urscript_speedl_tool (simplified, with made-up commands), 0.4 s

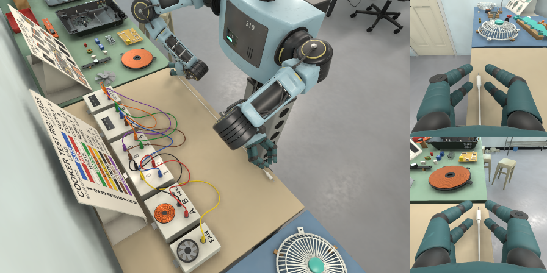R -109 853 1067, -50 48 72, 82 0 57, 20, tips 19 -18 131, 19 18 131, -19 18 131, -19 -19 131. L 264 850 528, 49 42 -77, -84 0 -54, 20, tips 19 18 131, 19 -18 131, -19 -19 131, -19 19 131. Base. Camera 912, 3 80 60, 100 -4 0

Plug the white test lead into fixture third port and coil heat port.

right: speedl(in_tool([-0.045, 0.003, 0.022, 0.06, 0.00, -0.03]), a=5)
right: rq_move(210)
right: set_thumb([0.000, 0.000, 0.000])
right: set_index([0.000, 0.000, 0.000])
right: set_middle([0.000, 0.000, 0.000])
right: set_ring([0.000, 0.000, 0.000])
left: speedl(in_tool([-0.046, 0.006, 0.018, 0.03, -0.01, -0.03]), a=5)
left: rq_move(208)
left: set_thumb([0.000, 0.000, 0.000])
left: set_index([0.000, 0.000, 0.000])
left: set_middle([0.000, 0.000, 0.000])
left: set_ring([0.000, 0.000, 0.000])
set_base([0.000, 0.000, 0.000])
